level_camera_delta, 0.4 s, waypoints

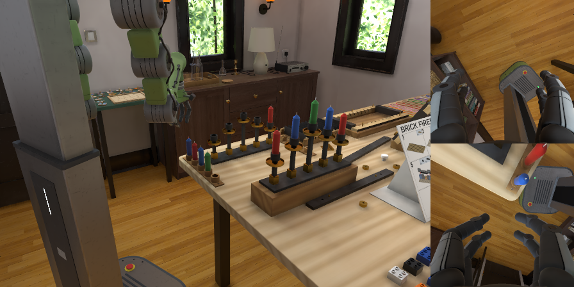R -166 448 1290, 0 100 1, -52 1 -85, 43, tips 18 -29 146, 18 30 146, -18 29 146, -18 -29 146. L -705 500 1294, 0 100 0, 99 0 15, 126, tips 18 74 147, 18 -74 147, -18 -74 147, -18 74 147. Base. Camera 599, -1 40 92, 100 2 0

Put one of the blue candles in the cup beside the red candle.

R526502427501495500499t500499500i500501500m500500500r500500500 L500499499500500500500 B500500500
